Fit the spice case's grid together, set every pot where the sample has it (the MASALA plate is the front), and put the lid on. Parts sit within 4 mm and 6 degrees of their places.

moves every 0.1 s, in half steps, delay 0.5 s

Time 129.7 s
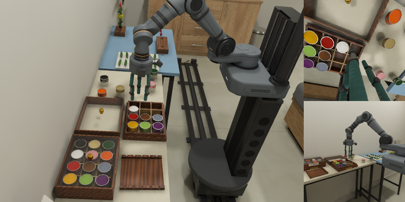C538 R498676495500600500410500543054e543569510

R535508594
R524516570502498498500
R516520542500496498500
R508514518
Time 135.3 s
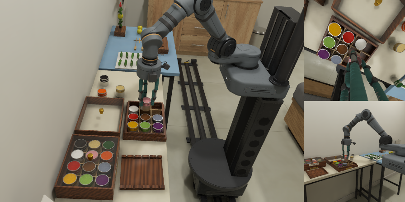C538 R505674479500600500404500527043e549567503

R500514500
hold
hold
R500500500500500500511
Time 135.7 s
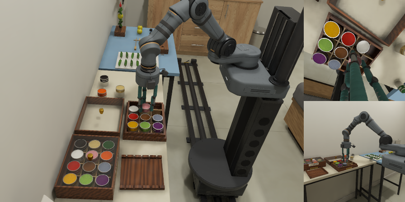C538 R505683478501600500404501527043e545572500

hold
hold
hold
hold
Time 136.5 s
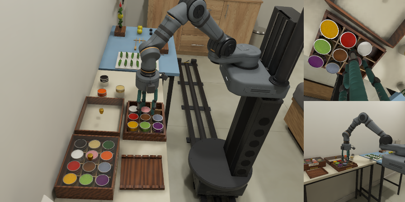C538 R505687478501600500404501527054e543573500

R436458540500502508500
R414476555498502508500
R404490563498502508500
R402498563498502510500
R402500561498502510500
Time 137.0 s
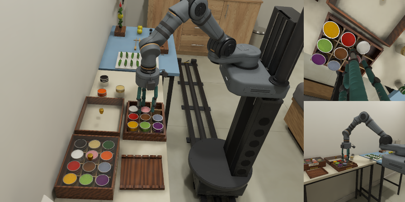C538 R505682478501600500404501527054e545571501

R402500561500502510500
R402500561500502512500
R404502559498502512500
R412506555498500510500
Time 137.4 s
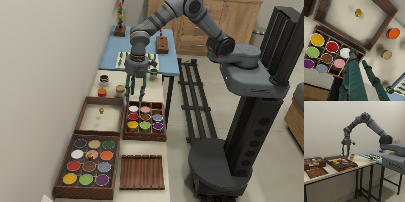C538 R488675489495600499404496528054e540573509

R434514540498500508500
R458520522
R478512508500502504500
hold
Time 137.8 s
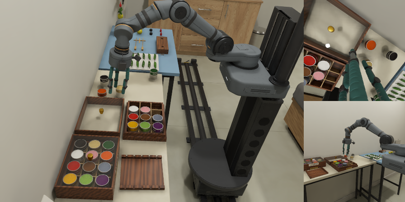C538 R467676503488599498405489530054e530582517

hold
R500500500
hold
hold
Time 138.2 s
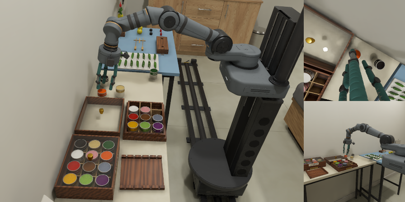C538 R453679512484599497406486530054e522594523

hold
R498520500
R494540498
R492544498
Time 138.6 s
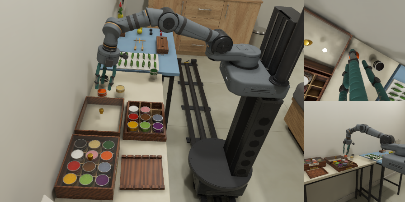C538 R452679512483598497406484531054e522595523

R494534498
R496516500500498502500
R498504500
hold
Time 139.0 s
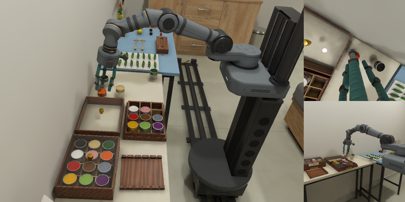C538 R452682512483598497406484531054e522595523

hold
R500500500500500500486
hold
hold
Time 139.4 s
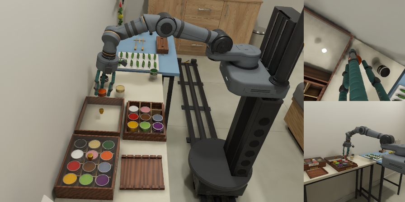C538 R451688512482598497406484530054e520600523

hold
hold
hold
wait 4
R500500500500500500495
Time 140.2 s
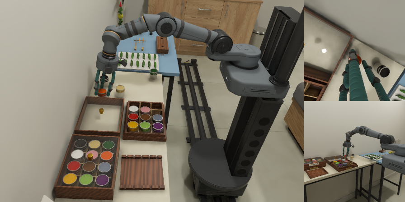C538 R450688512482598497406484530050e520600523

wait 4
R502476500
R504450498
R520424492
R538414484
R562426472
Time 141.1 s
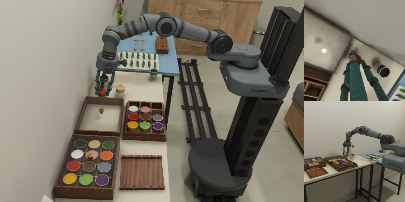C538 R450688512482598497406484530044e520600523

R584448459
R598474451e572416470
R602490451e572432468
R604500451e568444470
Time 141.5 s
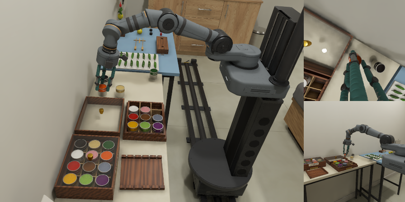C538 R452678511482598497406484530044e523593523

R602502451500498498500
R602502451
R602500451
R602500451
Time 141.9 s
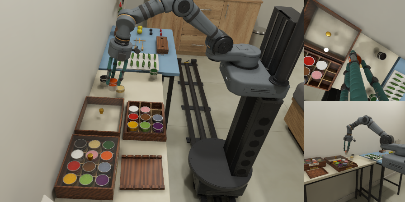C538 R468666503481598497406483530044e536573519

R602504453
R596510455
R586516459
R556526474
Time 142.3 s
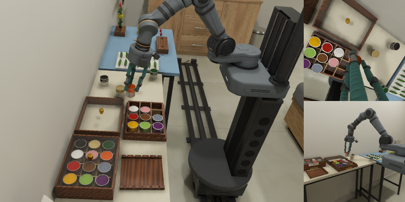C538 R490666493481598497406483530044e552562513

R522534488500498498500
R504524498
hold
hold
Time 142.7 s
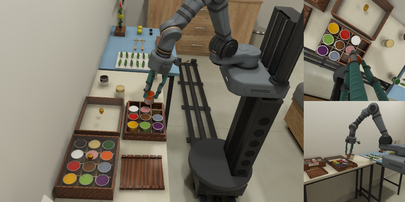C538 R512667482481598497406483530044e565556507

hold
hold
hold
R500500500
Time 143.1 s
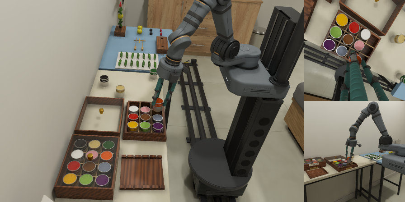C538 R519673478482598497406484529044e567556503

hold
R500504500
R500520500500500498500
R500536500
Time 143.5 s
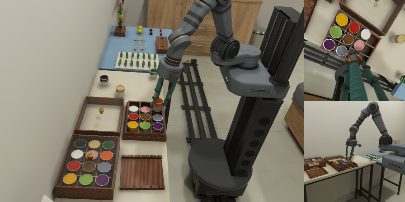C538 R519672478482598497406484529044e567556503

R500546498
R500546498
R500538500
R500528502
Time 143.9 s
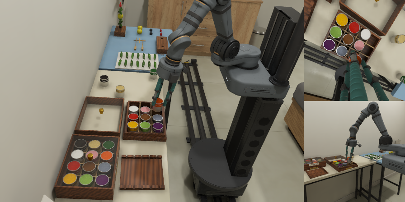C538 R519673478482598497406484529044e567556503

R500514500
hold
hold
R500500500
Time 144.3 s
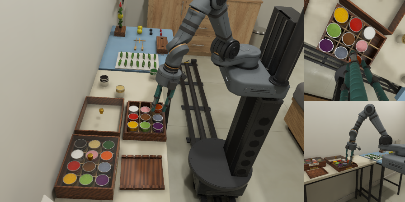C538 R519682478483599497406485529044e561560499

R500500500500500500512
hold
hold
hold
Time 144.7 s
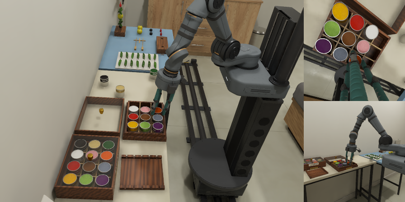C538 R519686478483598497406484529044e559562497

hold
hold
hold
hold
R498476502
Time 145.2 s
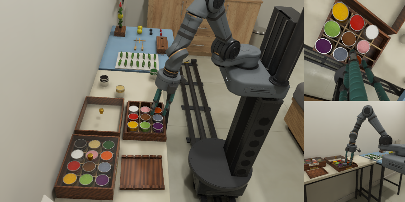C538 R519686478483598497406484529055e559562497

R494454506500504500500
R472448530498510500500
R444458554498514500500
R424476568498518500500
R420490574498518500500
R422498574498518500500
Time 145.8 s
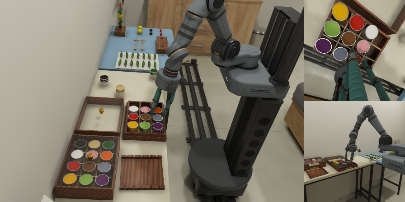C538 R519684478483598497406484529056e560561498

R420500575498518502500
R418500575498520502500
R418498577498520502500
R420498576498518502500
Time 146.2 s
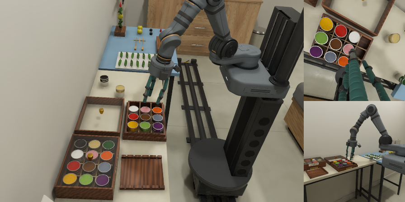C538 R509675488482598498409485538056e559559508

R420500576498518500500
R420500574498518500500
R418500575498518502500
R418500575498518502500
